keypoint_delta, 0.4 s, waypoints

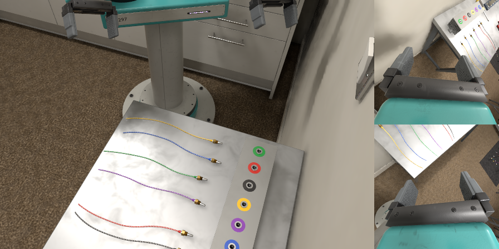R -223 511 645, 13 66 -74, -77 -41 -50, 94. L 237 541 729, 16 57 -80, -91 -22 -34, 94. Camera 739, 0 81 59, 100 -1 0

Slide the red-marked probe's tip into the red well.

R500500500 L492503460440532548460489461
